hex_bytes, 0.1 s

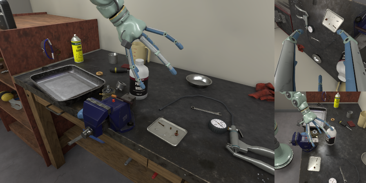R 79 219 565, 61 77 18, -41 12 90, 182, tips 0 -101 191, 95 -31 192, 59 81 192, -59 81 192, -95 -31 192. Camera 456, 1 51 86, 100 -3 0

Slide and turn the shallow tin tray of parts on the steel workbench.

7A77858CC78E7DC929000800800800800800800800800800800800800800800800
